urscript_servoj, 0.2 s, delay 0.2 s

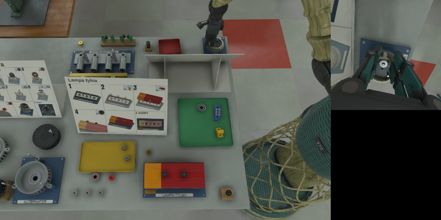R joints 157 38 -58 123 8 -13 -50, 292 -709 65, 1 0 -100, -39 -92 0, 29. Torso joints 705. Base. Camera 789 74 1146, -12 -39 -91, -95 31 0
servoj([2.7473, 0.6657, -1.0129, 2.1440, 0.1375, -0.2328, -0.8771])
rq_move(188)
set_torso([0.705])
set_base([0.000, 0.000, 0.0000])

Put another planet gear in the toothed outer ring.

servoj([2.8103, 0.5133, -1.0330, 2.1791, 0.1413, -0.3533, -0.8508])
rq_move(182)
set_base([0.000, 0.000, -0.0002])
